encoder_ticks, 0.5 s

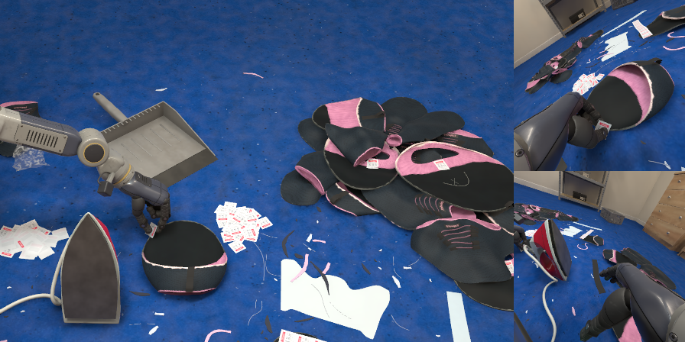R joints -41 -17 10 104 15 -40 11, 357 9 179, 1 37 -93, 93 34 14, 96, tips 15 -12 123, 21 106 124, 4 106 125, -13 107 122, -28 104 102. L joints 32 3 17 63 21 -28 -16, 386 467 23, 15 -9 -98, -70 -71 -4, 0, tips 15 -37 124, 16 -57 125, 6 -43 74, -10 -40 66, -21 -39 60. Torso joints 6. Camera 1309 -455 1407, -43 60 -68, 78 63 6
1578,1859,2167,3229,2222,1598,2168,96,15,-12,123,21,106,124,4,106,125,-13,107,122,-28,104,102,2411,2081,2245,2763,2286,1732,1866,0,15,-37,124,16,-57,125,6,-43,74,-10,-40,66,-21,-39,60,6

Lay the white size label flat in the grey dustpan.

1578,1859,2167,3229,2222,1598,2168,96,15,-12,123,21,106,124,4,106,125,-13,107,122,-28,104,102,2409,2066,2242,2773,2303,1750,1857,0,16,-47,120,18,-47,122,6,-43,69,-10,-40,61,-20,-39,55,6
